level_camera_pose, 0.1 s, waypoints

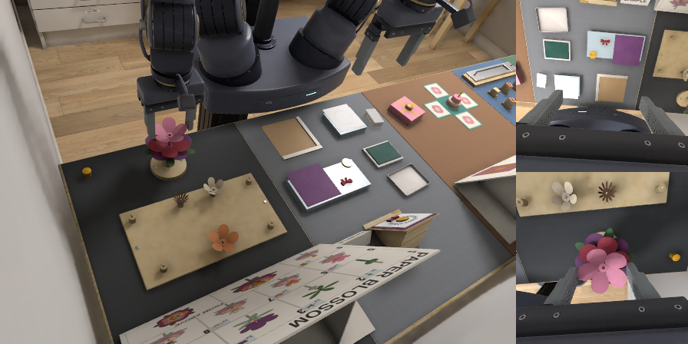R -69 551 528, 0 100 0, -88 0 -48, 68. L 317 369 600, 0 100 0, -88 0 -48, 110. Base. Camera 677, 16 77 62, 98 -20 0
R483638382500600500412500452068 L579592400500600500412500452110 B500500500

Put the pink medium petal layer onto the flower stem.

R483639382500600500412500453067 B501499500
